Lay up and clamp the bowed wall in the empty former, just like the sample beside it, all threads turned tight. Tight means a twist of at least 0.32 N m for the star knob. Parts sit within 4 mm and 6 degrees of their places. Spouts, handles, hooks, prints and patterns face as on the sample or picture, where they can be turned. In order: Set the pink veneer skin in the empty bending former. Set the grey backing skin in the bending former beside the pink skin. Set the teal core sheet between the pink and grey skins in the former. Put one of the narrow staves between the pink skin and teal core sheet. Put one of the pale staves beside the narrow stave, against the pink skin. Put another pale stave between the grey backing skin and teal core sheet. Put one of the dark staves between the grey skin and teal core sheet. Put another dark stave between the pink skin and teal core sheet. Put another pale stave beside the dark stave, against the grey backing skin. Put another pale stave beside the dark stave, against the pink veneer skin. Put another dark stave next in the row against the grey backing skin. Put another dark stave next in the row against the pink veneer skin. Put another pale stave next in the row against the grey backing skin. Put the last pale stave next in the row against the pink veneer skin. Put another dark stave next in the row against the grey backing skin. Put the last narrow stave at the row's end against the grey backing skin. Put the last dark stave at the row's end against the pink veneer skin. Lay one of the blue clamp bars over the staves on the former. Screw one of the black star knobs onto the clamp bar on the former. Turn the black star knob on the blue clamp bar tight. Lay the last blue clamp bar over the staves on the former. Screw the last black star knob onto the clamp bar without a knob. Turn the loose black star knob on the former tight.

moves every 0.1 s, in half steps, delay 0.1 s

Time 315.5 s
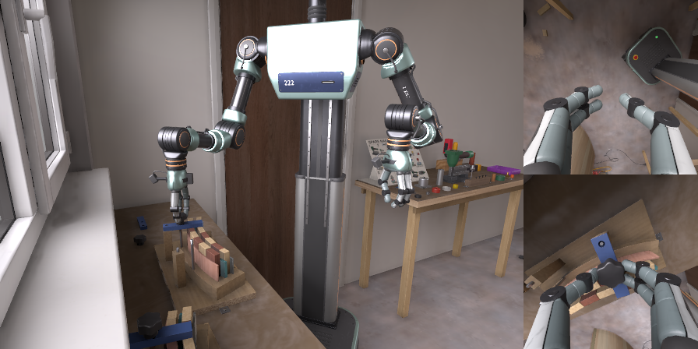C514 R437589480500600501510499600028t500477645i512523646m488522646e469537552 L592574469500600501467499595023t500521645i512481646m488481646e640533530

R500496504
hold
R500498504500500500500t500519493i500486496m500486495
Rt500506498i500496499m500496499
Rt500499500i500501500m500501500
Rt500498500i500502500m500502500
R500498502t500497500i500504500m500503500
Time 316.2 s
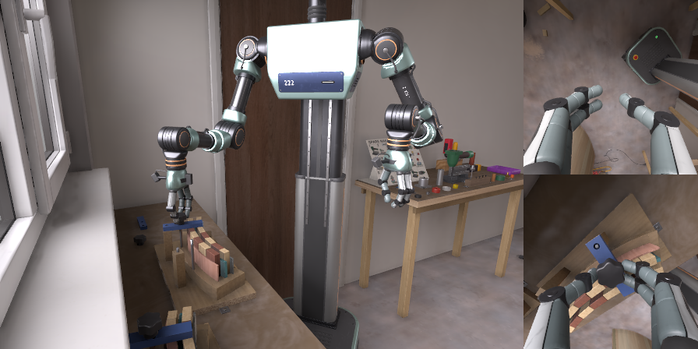C514 R437589480500600500521500598032t500475646i512524646m488524646e469537553 L592574469500600501468499595023t500521645i512481646m488481646e640533530

Rt500496500i500505500m500505500
Rt500492500i500507500m500507500
Rt500494500m500506500
hold
